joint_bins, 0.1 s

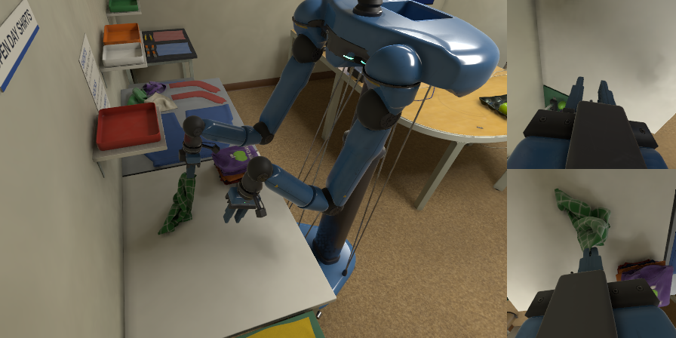R joints -13 23 98 -3 -111 11, 575 -112 206, 17 0 -99, 1 -100 1, 2. L joints -7 4 130 0 -111 -82, 478 168 238, 38 -5 -93, -93 -2 -37, 30. Torso joints 730. Base. Camera 621 760 1023, -25 -69 -68, -95 31 3

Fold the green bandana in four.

128 129 128 128 127 128 0 128 129 128 128 127 128 81 127 128 128 128
